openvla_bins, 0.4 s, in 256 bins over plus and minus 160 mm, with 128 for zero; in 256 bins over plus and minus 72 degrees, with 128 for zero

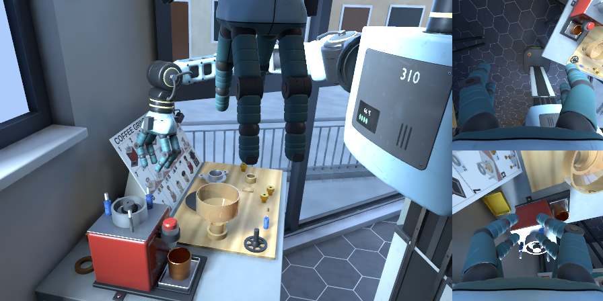R -179 31 826, -14 96 25, 87 24 -42, 27, tips 19 -22 131, 19 21 131, -19 22 131, -19 -22 131. L 25 -31 308, -3 91 42, -17 -42 89, 112, tips 19 66 131, 19 -66 131, -19 -66 131, -19 66 131. Base. Camera 605, 3 -91 -42

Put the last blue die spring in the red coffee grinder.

182 119 182 129 68 100 61 128 128 128 128 128 128 128 128 128 128 128 128 128 128 128 128 128 128 255 128 128 128 128 128 128 128 128 128 128 128 128 128 128 128
